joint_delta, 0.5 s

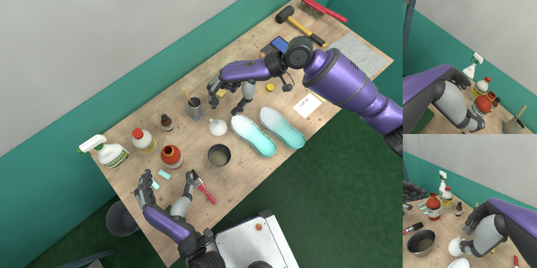R joints 59 24 -49 79 81 -66 -2, 839 -50 158, -23 35 -91, 70 71 10, 60, tips 27 39 218, 42 125 219, 11 125 219, -17 70 116, -37 69 105. L joints -9 14 -27 138 -43 -70 121, 650 264 147, 85 -35 -39, -38 -93 0, 130, tips 26 -4 218, 37 -160 219, 7 -160 219, -22 -161 213, -48 -162 189. Torso joints 583. Camera 467 182 996, 33 -11 -94, -36 -93 -2

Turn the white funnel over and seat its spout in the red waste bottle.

R483512494536457527567489t500507500i500496500m500495500r500500500l500500500 L516493499475500507506489t500495500i500506500m500505500r500506500l500506502
